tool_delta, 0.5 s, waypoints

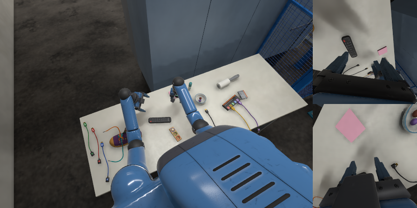R 106 1152 674, 1 100 0, 97 -1 -23, 56. L -119 1070 603, 45 87 20, 26 -34 90, 94. Base. Camera 1250, -3 87 49, 100 4 0

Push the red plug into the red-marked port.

R503503502501499500500 L498503503501500500500 B506552572
